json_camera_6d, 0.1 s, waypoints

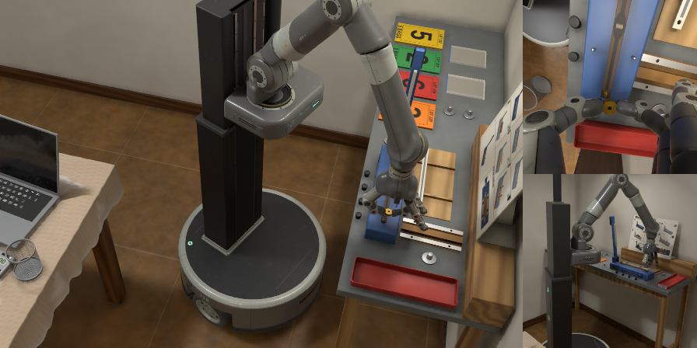R 364 115 1804, -3 68 74, 99 11 -6, 15, tips 0 -21 157, 30 103 174, 0 18 160, -30 102 174. Base. Camera 1495, 2 -67 -74
{"arm": {"position": [0.364, 0.115, 1.804], "rotation": [0.119, -0.728, 0.675, 0.993, 0.106, -0.061], "gripper": 0.015, "thumb": [0.000, -0.021, 0.157], "index": [0.030, 0.103, 0.174], "middle": [0.000, 0.018, 0.160], "ring": [-0.030, 0.102, 0.174]}, "base": [0.000, 0.000, 0.000]}

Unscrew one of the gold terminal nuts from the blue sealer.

{"arm": {"position": [0.371, 0.116, 1.800], "rotation": [0.471, -0.641, 0.606, 0.882, 0.364, -0.300], "gripper": 0.001, "thumb": [0.000, -0.016, 0.155], "index": [0.030, 0.108, 0.170], "middle": [0.000, 0.009, 0.156], "ring": [-0.030, 0.108, 0.170]}, "base": [0.000, 0.000, 0.001]}
